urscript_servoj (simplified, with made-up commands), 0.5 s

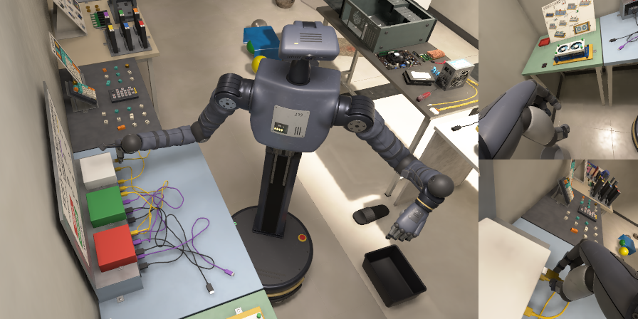R joints -15 21 53 103 -16 -104 95, 152 -677 127, 8 -19 -98, -83 -55 4, 2, tips 14 35 124, 16 58 125, 6 45 62, -10 43 56, -22 41 51. L joints -11 45 40 121 81 -97 -14, 365 400 292, -8 -18 -98, -90 43 0, 16, tips 15 -25 124, 15 -70 125, 6 -43 74, -10 -40 66, -21 -39 60. Torso joints 820. Base. Camera 1197 -1 1423, -67 -10 -74, -21 98 5
right: servoj([-0.2677, 0.3747, 0.9281, 1.8010, -0.2730, -1.8102, 1.6624])
right: rq_move(250)
right: set_thumb([0.014, 0.035, 0.124])
right: set_index([0.016, 0.058, 0.125])
right: set_middle([0.006, 0.045, 0.062])
right: set_ring([-0.010, 0.043, 0.056])
right: set_little([-0.022, 0.041, 0.051])
left: servoj([-0.1848, 0.7875, 0.6978, 2.1098, 1.4125, -1.6906, -0.2378])
left: rq_move(212)
left: set_thumb([0.015, -0.025, 0.124])
left: set_index([0.015, -0.070, 0.125])
left: set_middle([0.006, -0.043, 0.074])
left: set_ring([-0.010, -0.040, 0.066])
left: set_little([-0.021, -0.039, 0.060])
set_torso([0.820])
set_base([0.000, 0.000, 0.0000])

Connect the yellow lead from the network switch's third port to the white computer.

right: servoj([-0.2137, 0.4519, 0.8932, 1.7113, -0.2821, -1.9108, 1.6177])
right: rq_move(255)
right: set_thumb([0.019, 0.066, 0.109])
right: set_index([0.022, 0.026, 0.108])
right: set_middle([0.006, 0.045, 0.063])
right: set_little([-0.021, 0.041, 0.052])
left: servoj([-0.1818, 0.7894, 0.6922, 2.1090, 1.4106, -1.6889, -0.2351])
left: rq_move(211)
left: set_index([0.015, -0.069, 0.125])
left: set_ring([-0.010, -0.040, 0.065])
set_base([0.000, 0.000, -0.0002])
